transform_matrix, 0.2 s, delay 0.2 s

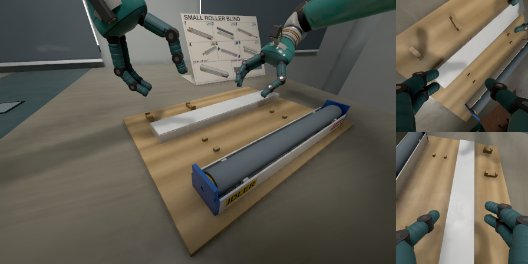R 579 -263 73, -25 67 -70, 87 47 14, 71, tips 0 -45 146, 12 44 146, -12 44 147. L 496 -9 133, -5 -46 -88, -29 -84 46, 72, tips 0 45 146, 12 -44 146, -12 -44 147. Base. Head -12 35. Camera 186 -18 209, 80 -17 -57, -21 -98 0
right matrix: -0.421 0.872 -0.250 0.579 0.572 0.469 0.673 -0.263 0.704 0.140 -0.696 0.073; gripper: 0.071; thumb: 0.000 -0.045 0.146; index: 0.012 0.044 0.146; middle: -0.012 0.044 0.147
left matrix: 0.954 -0.295 -0.050 0.496 -0.284 -0.840 -0.463 -0.009 0.094 0.456 -0.885 0.133; gripper: 0.072; thumb: 0.000 0.045 0.146; index: 0.012 -0.044 0.146; middle: -0.012 -0.044 0.147
base: 0.000 0.000 0.000
head: -0.208 0.605

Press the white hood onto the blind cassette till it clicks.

right matrix: -0.421 0.872 -0.250 0.579 0.573 0.469 0.673 -0.264 0.704 0.140 -0.697 0.073; gripper: 0.072
left matrix: 0.529 -0.844 0.090 0.497 -0.767 -0.521 -0.373 -0.035 0.362 0.128 -0.923 0.102; gripper: 0.073; thumb: 0.000 0.046 0.146
head: -0.210 0.604
